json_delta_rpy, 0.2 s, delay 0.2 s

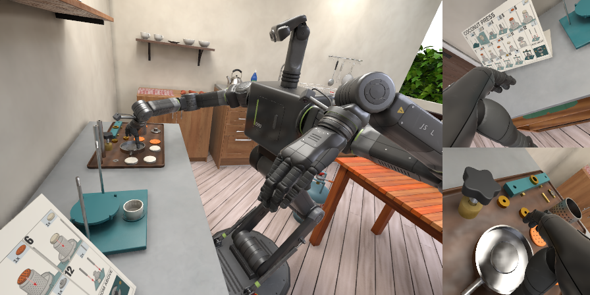R 504 -461 49, 0 0 -100, 15 -99 0, 96, tips 15 -31 112, 21 124 112, 4 125 113, -12 125 110, -29 120 89. L 343 366 295, 0 0 -100, -100 1 0, 96, tips 15 12 123, 21 -106 124, 4 -106 125, -13 -107 122, -28 -104 102. Base. Camera 657 587 535, -50 -76 -42, -86 49 13

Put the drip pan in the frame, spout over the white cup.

{"right": {"position": {"x": 0.1, "y": -0.2, "z": -8.7}}}
